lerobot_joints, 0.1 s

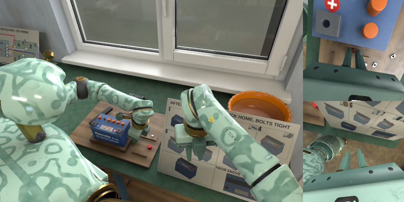R joints 129 64 -91 129 -112 123 -16, 402 -263 228, 0 -1 -100, 63 -77 1, 21. L joints 94 11 -92 96 -146 130 143, 457 44 34, -6 27 -96, 97 24 0, 13. Torso joints 198. Base. Camera 56 -415 772, 57 49 -66, 60 -80 -8
{"right_j1.pos": 129.2, "right_j2.pos": 64.0, "right_j3.pos": -91.4, "right_j4.pos": 128.7, "right_j5.pos": -112.0, "right_j6.pos": 123.3, "right_j7.pos": -15.9, "right_grip.pos": 19, "left_j1.pos": 93.9, "left_j2.pos": 11.0, "left_j3.pos": -91.8, "left_j4.pos": 96.1, "left_j5.pos": -145.7, "left_j6.pos": 129.6, "left_j7.pos": 143.0, "left_grip.pos": 12, "t1.pos": 198.1, "forward.pos": 0.0, "left.pos": 0.0, "turn_left.pos": 0.0}

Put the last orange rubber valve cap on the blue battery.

{"right_j1.pos": 129.2, "right_j2.pos": 64.0, "right_j3.pos": -91.4, "right_j4.pos": 128.7, "right_j5.pos": -112.0, "right_j6.pos": 123.3, "right_j7.pos": -15.9, "right_grip.pos": 19, "left_j1.pos": 93.8, "left_j2.pos": 11.0, "left_j3.pos": -91.8, "left_j4.pos": 96.1, "left_j5.pos": -145.7, "left_j6.pos": 129.6, "left_j7.pos": 143.0, "left_grip.pos": 11, "t1.pos": 198.1, "forward.pos": 0.1, "left.pos": 0.3, "turn_left.pos": 0.0}
